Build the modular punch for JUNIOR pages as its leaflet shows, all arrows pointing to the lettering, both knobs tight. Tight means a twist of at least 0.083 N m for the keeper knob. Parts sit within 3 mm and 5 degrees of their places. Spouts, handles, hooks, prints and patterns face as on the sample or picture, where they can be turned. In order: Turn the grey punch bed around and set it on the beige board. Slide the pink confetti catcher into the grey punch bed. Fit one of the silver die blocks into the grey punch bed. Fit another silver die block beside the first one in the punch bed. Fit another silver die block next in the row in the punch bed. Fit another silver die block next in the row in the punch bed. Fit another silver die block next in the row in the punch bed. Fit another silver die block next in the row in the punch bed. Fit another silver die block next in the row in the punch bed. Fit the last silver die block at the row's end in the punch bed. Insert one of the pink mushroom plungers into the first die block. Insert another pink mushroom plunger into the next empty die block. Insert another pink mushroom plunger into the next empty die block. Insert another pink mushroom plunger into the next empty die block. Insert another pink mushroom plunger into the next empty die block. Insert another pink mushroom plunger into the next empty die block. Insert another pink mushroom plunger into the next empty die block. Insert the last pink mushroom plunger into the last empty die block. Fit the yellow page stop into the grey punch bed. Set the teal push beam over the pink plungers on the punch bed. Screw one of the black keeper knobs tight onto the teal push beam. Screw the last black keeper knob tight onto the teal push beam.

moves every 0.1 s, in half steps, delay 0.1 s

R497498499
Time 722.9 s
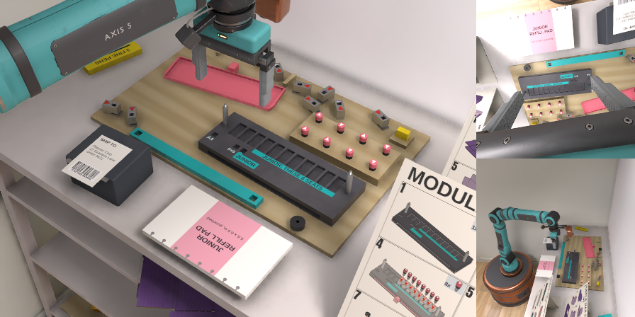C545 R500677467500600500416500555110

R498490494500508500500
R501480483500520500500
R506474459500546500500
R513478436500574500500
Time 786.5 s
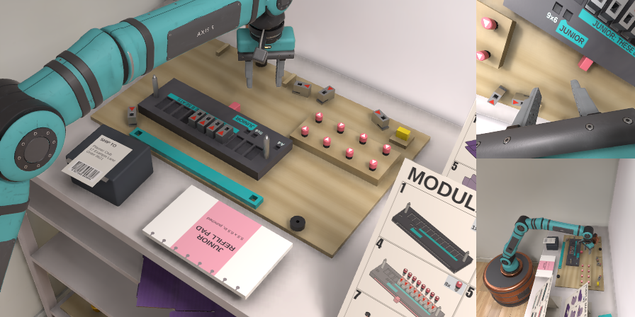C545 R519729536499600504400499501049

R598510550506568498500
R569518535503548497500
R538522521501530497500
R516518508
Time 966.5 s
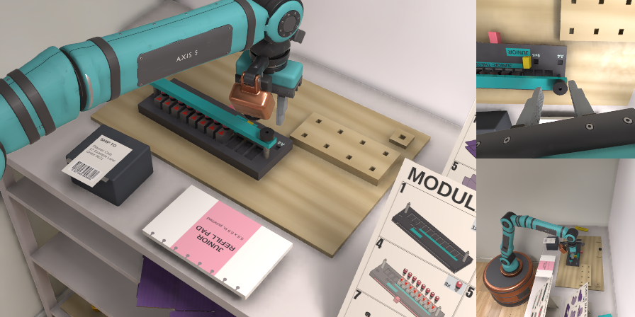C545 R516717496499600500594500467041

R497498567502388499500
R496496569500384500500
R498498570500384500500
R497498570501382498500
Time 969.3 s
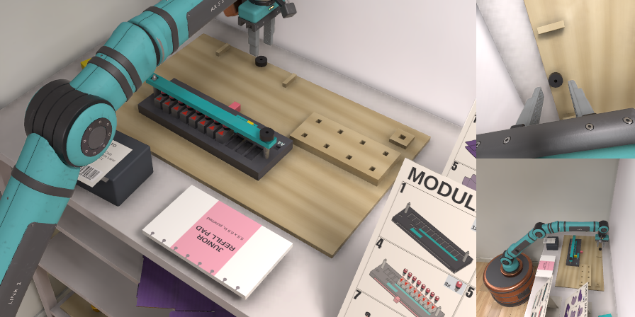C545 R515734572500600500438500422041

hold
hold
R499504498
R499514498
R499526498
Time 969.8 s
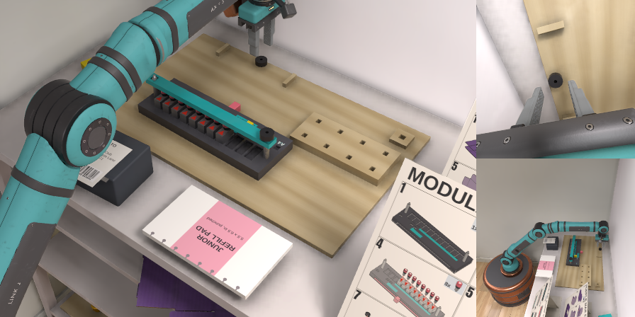C545 R515734572500600500438500422041

R499532498
R499534498
R499532498
R499524498
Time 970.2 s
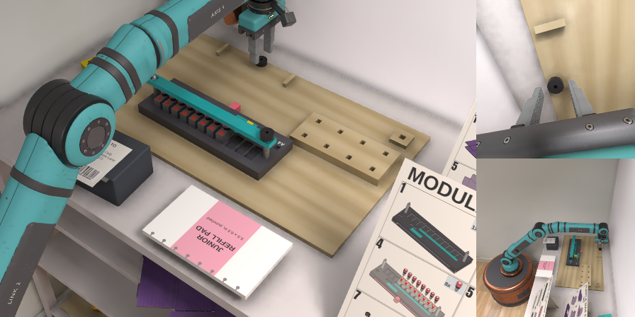C545 R515740572500600500438500422041

R499516498
R499506498
R499500498500498500479
hold
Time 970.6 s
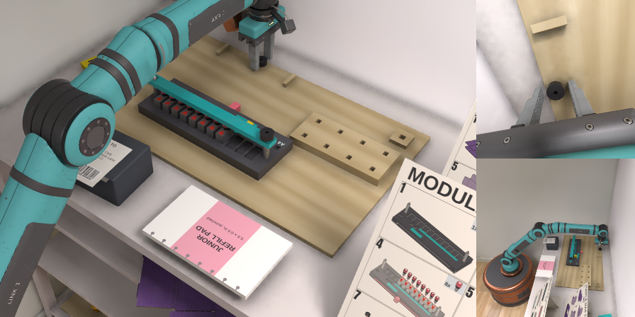C545 R515744572500600500438500422041

hold
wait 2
R499496498500500500492
R499492498
R499486498
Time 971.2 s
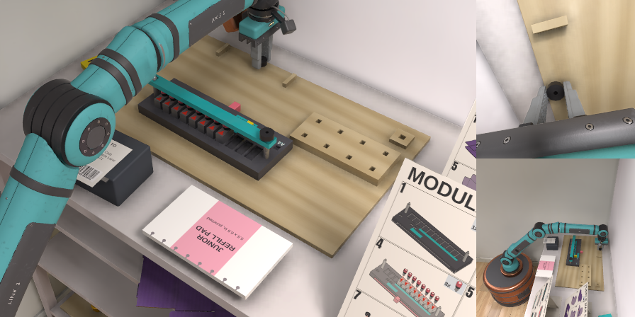C545 R515744572500600500439500421026

R496474498
R488450494502494499500
R476426486502484499500
R454406472500468500500
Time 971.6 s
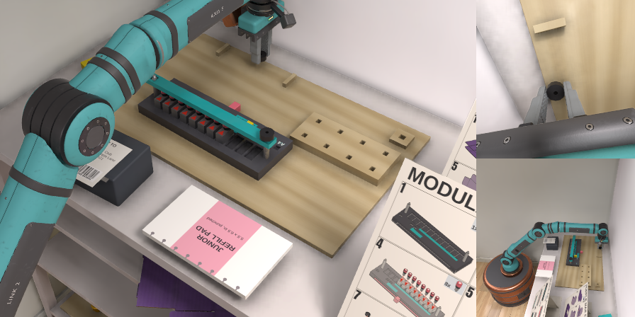C545 R515740572500600500439500421026

R432402458500452500500
R409408444500434500500
R392420433500422500500
R381444429500414500500
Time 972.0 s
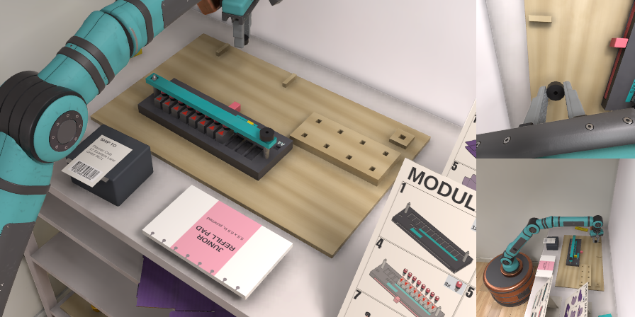C545 R502722564500600501468501405026

R378468427498412501500
R380486426498410500500
R379494428498412502500
R384496428500414502500
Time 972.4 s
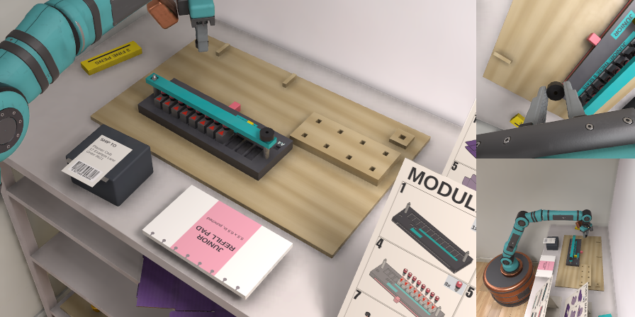C545 R481717551501600500523500403026

R391498433499420502500
R411502445500434500500
R432506457500450500500
R458512475499470502500
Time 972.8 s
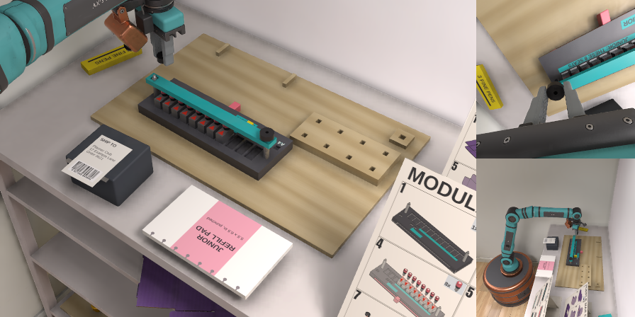C545 R462717540500600500565500424026

R478514486499484501500
R493510493
R497504497
hold
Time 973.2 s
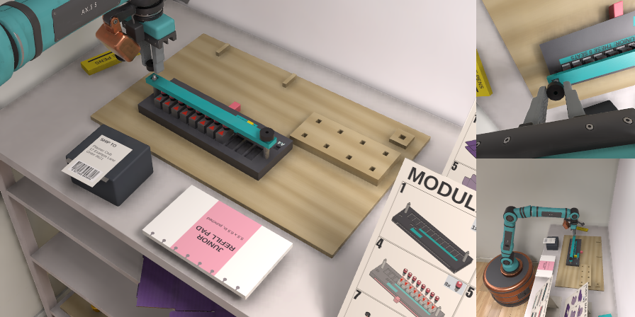C545 R458720538500600500572500431026

hold
R500502497
R501508499
R501512499
R500516497
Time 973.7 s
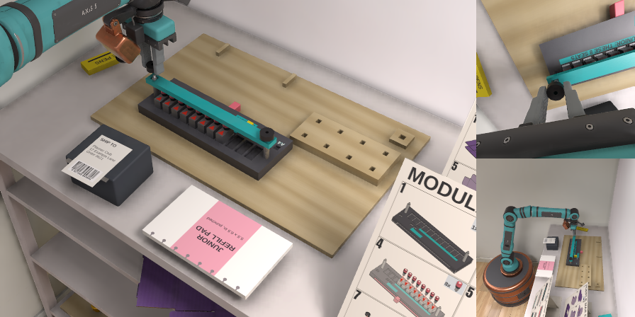C545 R458721538500600500572500431026

R500514497
R500512497
R499508499
R499506499
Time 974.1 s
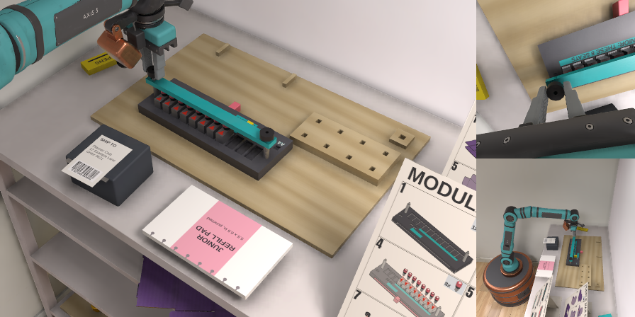C545 R459724537500600500572500431026

R499502499
hold
hold
R499502499500546500500
R499502499500592500500
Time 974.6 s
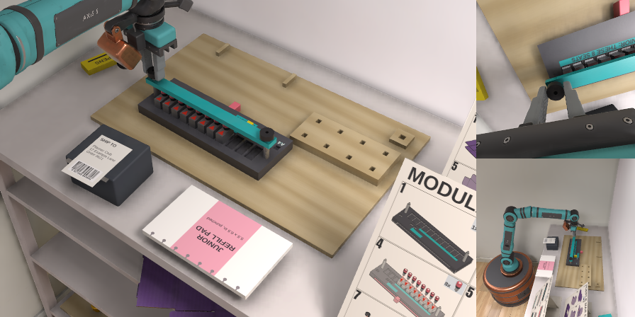C545 R459725537500600500572500431026

R500502497500624500500
R499502497500630500500
R499502497500632500500
R500502498500634500500
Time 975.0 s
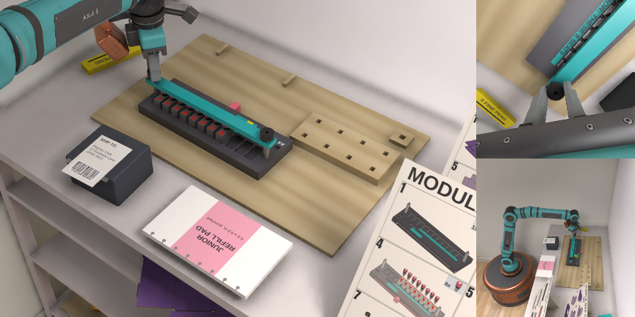C545 R459725537500600500527500404026

R500502498500634500500
R500502498500634500500
R499502498500634500500
R499502498500634500500
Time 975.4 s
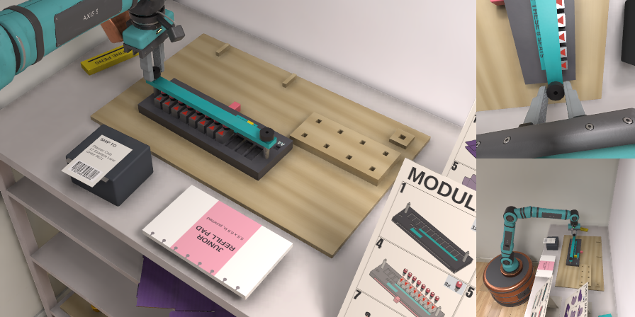C545 R459725537500600500448500415026

R500502497500634500500
R499502497500634500500
R499502498500634500500
R500502498500634500500
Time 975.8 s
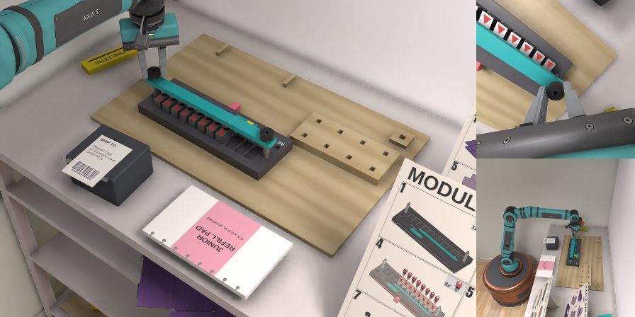C545 R459725537500600500402500481026

R500502498500632500500
R499502498500632500500
R499502498500634500500
R499502499500634500500
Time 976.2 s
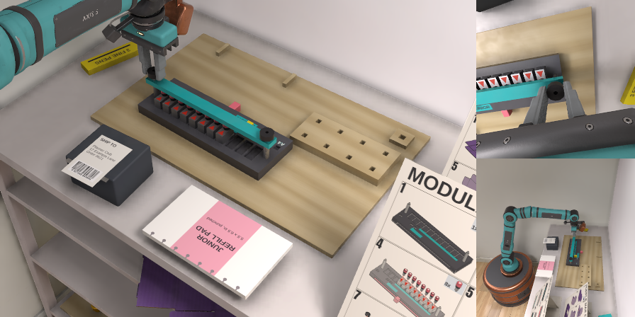C545 R458725537500600500425500566026

R500502497500634500500
R499502497500634500500
R498502498500634500500
R500502498500634500500
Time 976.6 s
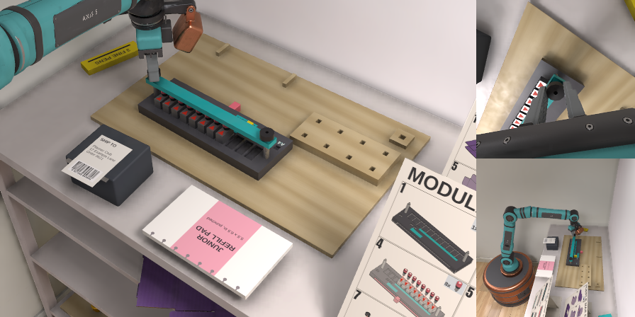C545 R458725537500600500498500600026

R500500498500634500500
R499500498500634500500
R499500498500632500500
R499500499500632500500
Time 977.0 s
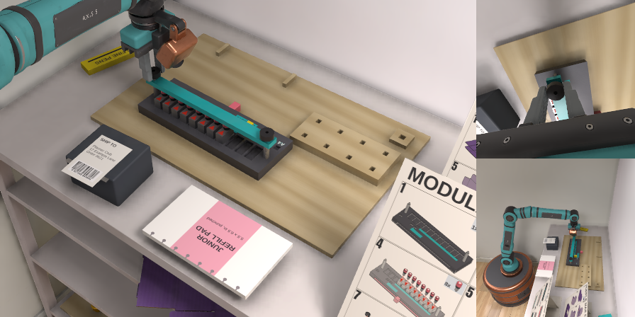C545 R458725537500600500572500569026

R499500497500634500500
R499500497500626500500
R500500498500588500500
R500500498500544502500
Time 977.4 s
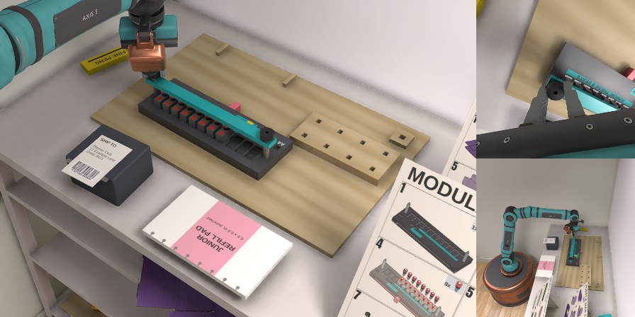C545 R459725537500600500600500505026

hold
hold
hold
R500500498500496500510
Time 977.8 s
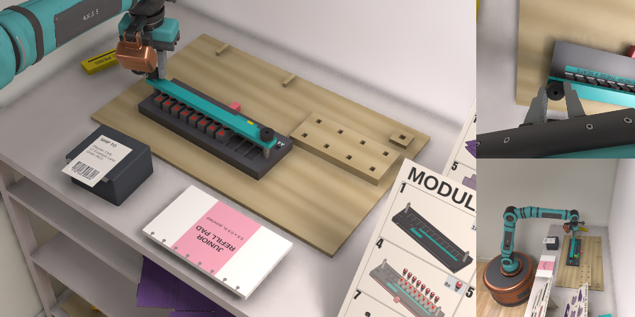C545 R459725537500600500597500476026

R500500498500484500509
R500500498500450500500
R498496498500416500500
R498496498500390500500
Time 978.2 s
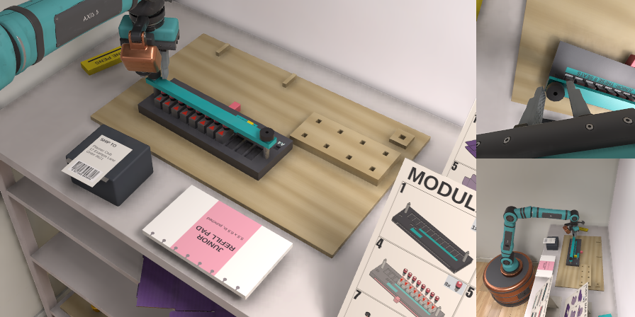C545 R459725537500600500600500494035

R498496498500378500500
R500496498500372500500
R499496497502368501500
R499496497502368501500
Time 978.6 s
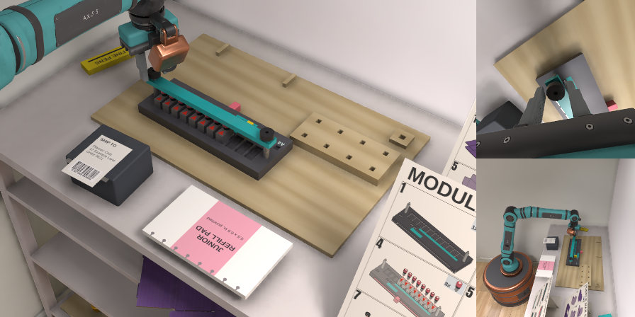C545 R459725537500600500577500564035

R499496499500368500500
R499496498500370500500
R499498498500370500500
R500498498502370500500
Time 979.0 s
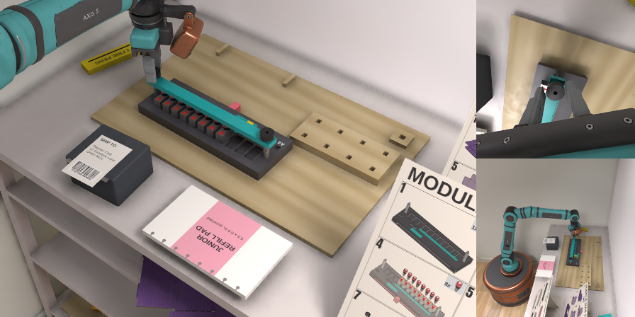C545 R458725538500600499505501600035

R500498498502370500500
R500496498500370500500
R499498497500368500500
R498498499500368500500
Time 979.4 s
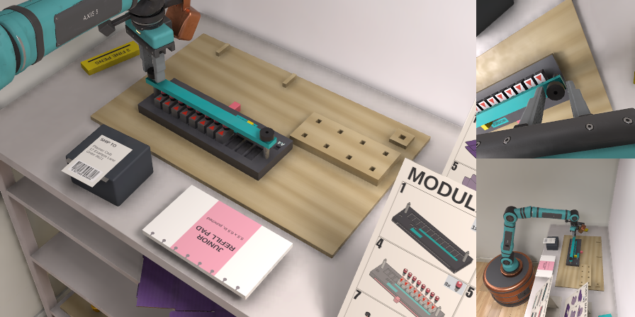C545 R459725537500600499431500573035

R499498498501368502500
R499496498500370500500
R501496498500370500500
R500496498500370500500
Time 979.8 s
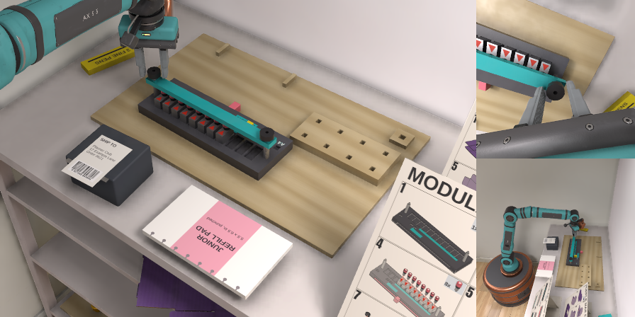C545 R458725537500600499400500500035

R500498498500370500500
R499498497502370501500
R499498497502368501500
R500498497500368500500
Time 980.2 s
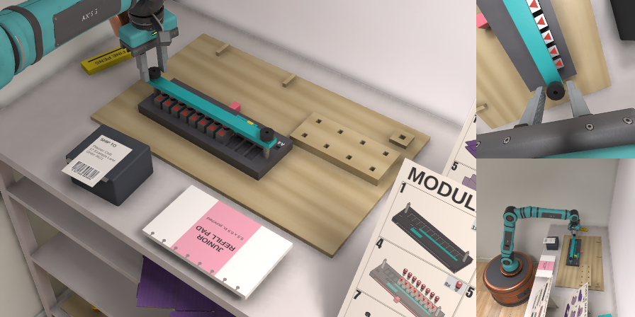C545 R458725537501600500431501427035

R500498500498370501500
R500498500498370501500
R500498498500370500500
R500498498500368500500
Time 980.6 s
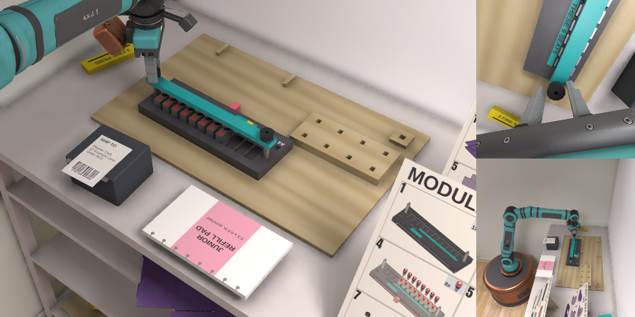C545 R459725538500600500506500400035

R498496498500376500500
R498498499500414500500
R498498499500458500500
hold
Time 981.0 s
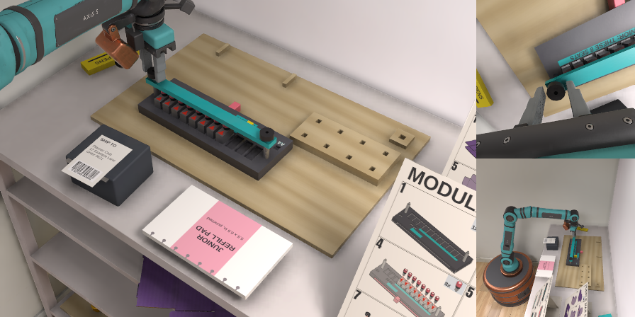C545 R458725538500600500567500425035

R500496497500498500497
hold
R500496497500502500497
hold
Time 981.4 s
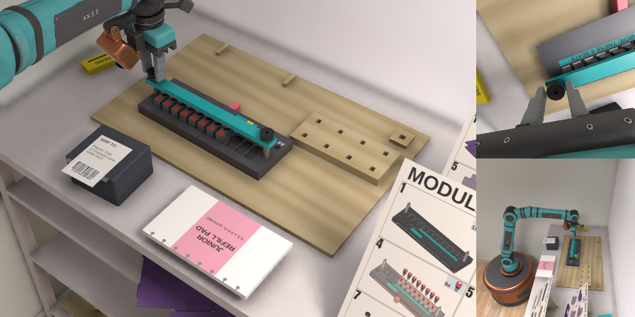C545 R458725537500600500568500427032

R499498499500500500497
hold
R499498499500500500497
hold
R499498499500508500500
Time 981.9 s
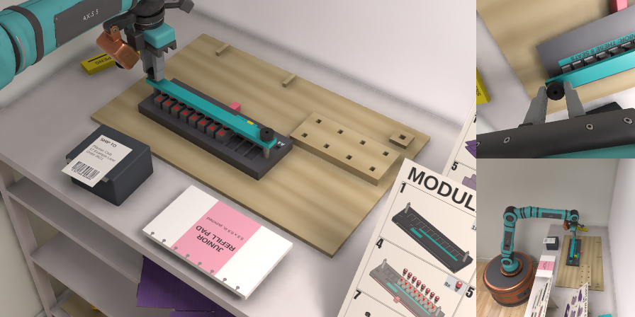C545 R458725537500600500568500427027

R499498499500546500500
R499498499500590500500
R498498499500622500500
R499498497500632500500
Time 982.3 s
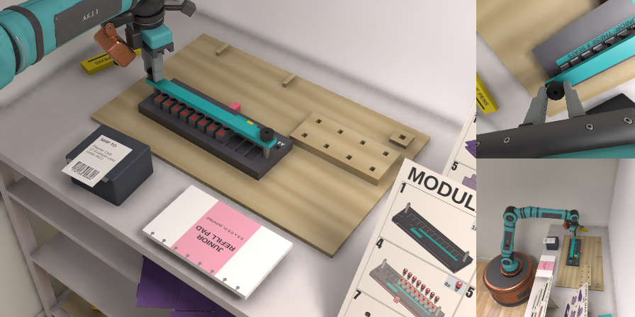C545 R458725537500600500548500412027

R501498498500634500500
R500498498500634500500
R500498498500634500500
R499498498500634500500
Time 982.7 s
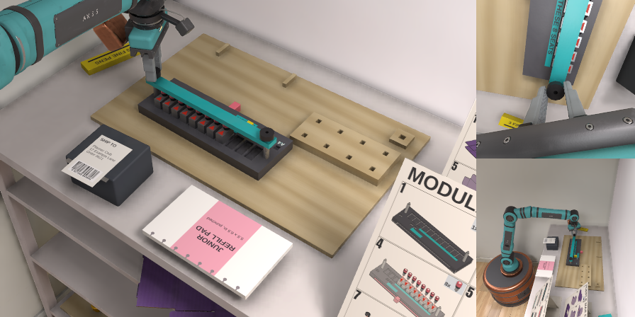C545 R458725537500600500478500402027

R499498498500634500500
R499498499500634500500
R498498499500634500500
R499498497500634500500
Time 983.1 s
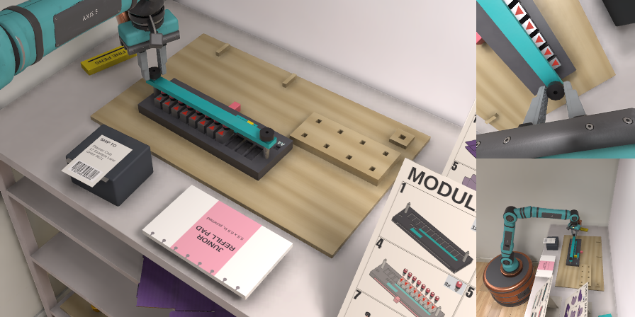C545 R459725537500600500408500460027

R498498498500634500500
R500498498500634500500
R500498498500634500500
R499498498500634500500
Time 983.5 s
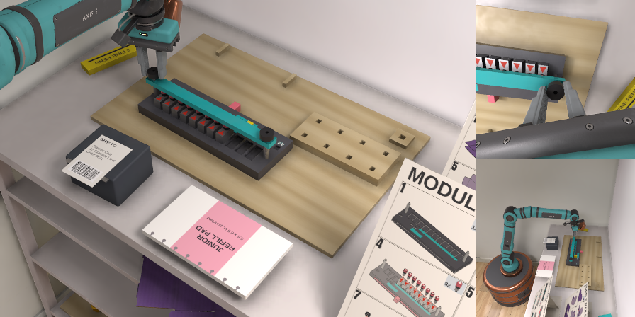C545 R459725537500600500405500531027

R499498498500634500500
R499498499500634500500
R498498499500634500500
R499498497500634500500
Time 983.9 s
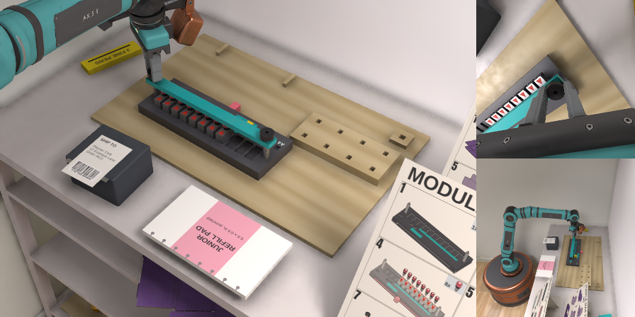C545 R459725537500600500459500591027

R498498498500634500500
R500498498500634500500
R499498498500634500500
R499498498500634500500
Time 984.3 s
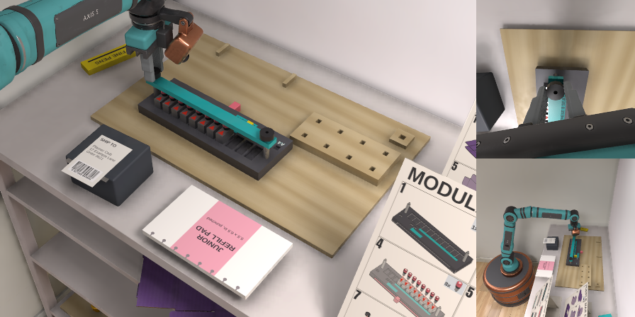C545 R459725537500600500540500592027

R499498499500634500500
R498498499500626500500
R498498499500588500500
R499498498500544500500
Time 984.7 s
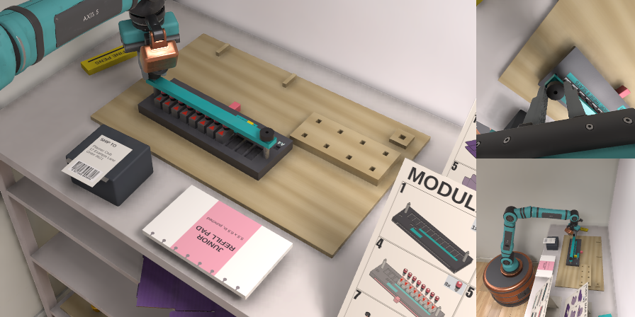C545 R458725537500600500597500523027

hold
hold
hold
R500498498500494500508
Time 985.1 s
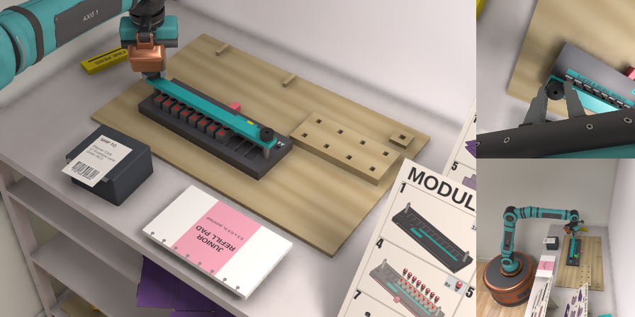C545 R458725537500600500600500504027

R500498498500482500500
R500498498500450500500
R498498498500414500500
R498498500500386500500
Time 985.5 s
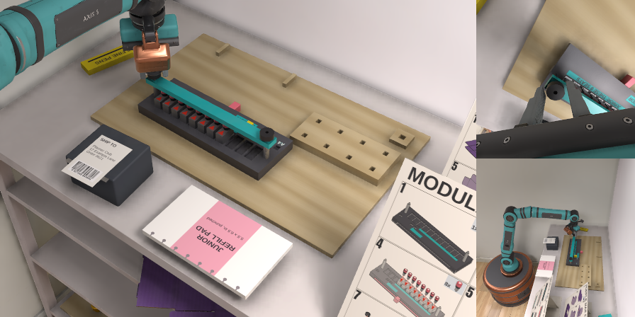C545 R459725537500600500599500515035

R498498499500372500500
R500498500500368500500
R500496497501366498500
R500496497502366499500
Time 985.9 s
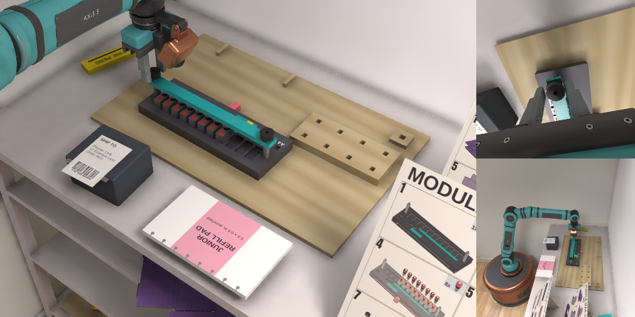C545 R458725538499600499554501584035

R498496496502366499500
R500498498500366500500
R500498498500366500500
R500498498500366500500
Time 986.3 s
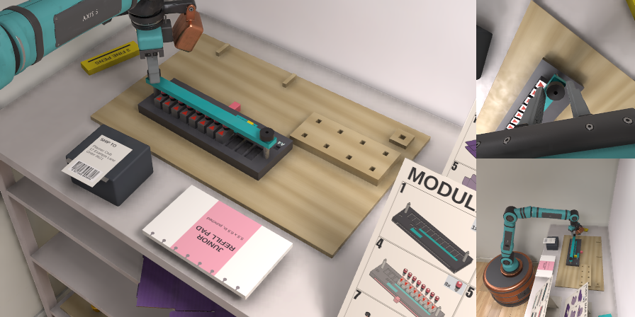C545 R458725537500600500484500599035

R499498497500366500500
R498498499500366500500
R499496499500366500500
R499496498501366502500
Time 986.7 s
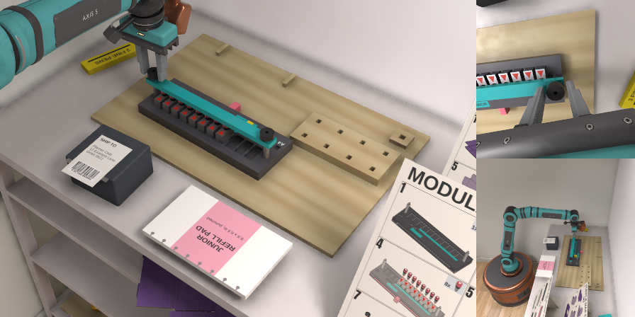C545 R458725537500600499411501545035

R499496498501366502500
R500498498500366500500
R500498498500366500500
R501498498500366500500
